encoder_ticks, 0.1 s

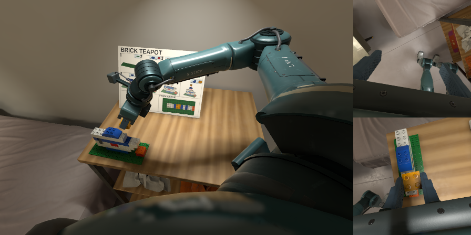R joints 89 54 -98 119 -109 56 30, 467 -135 168, 37 33 -87, 66 -75 -1, 31. L joints 119 64 -108 96 103 -97 31, 452 362 297, 0 0 -100, 0 -100 0, 110. Torso joints 397. Base. Head -39 46. Camera 92 -51 546, 54 -44 -72, -63 -78 0
3065,2660,935,3404,811,2684,2387,31,3407,2773,820,3138,3225,940,2400,110,397,0,0,2048,1604,2573

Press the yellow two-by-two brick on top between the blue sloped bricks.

3078,2562,932,3337,805,2696,2441,0,3408,2772,820,3138,3227,939,2401,110,396,0,0,2048,1606,2573
